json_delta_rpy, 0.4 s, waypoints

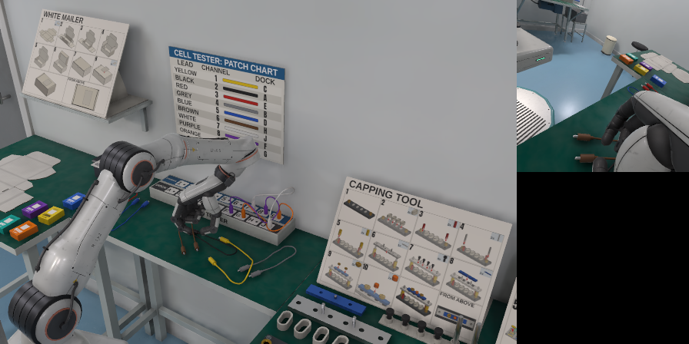R 570 -129 39, -22 -4 -97, -14 99 0, 10, tips 24 44 155, 25 89 157, 9 62 105, -14 57 94, -30 56 85. Base. Camera -620 -691 983, 83 26 -49, 29 -96 -1

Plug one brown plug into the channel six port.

{"arm": {"position": {"x": -10.6, "y": -3.3, "z": -42.0}, "rotation": {"roll": 0.2, "pitch": -0.2, "yaw": -4.7}, "grip": 0.08, "thumb": {"thumb_x": 0.1, "thumb_y": -0.3, "thumb_z": 0.0}, "index": {"index_x": -0.1, "index_y": 0.1, "index_z": 0.0}, "middle": {"middle_x": 0.0, "middle_y": 0.0, "middle_z": 0.1}, "ring": {"ring_x": 0.0, "ring_y": 0.0, "ring_z": -0.1}, "little": {"little_x": -0.5, "little_y": 0.0, "little_z": -0.7}}}
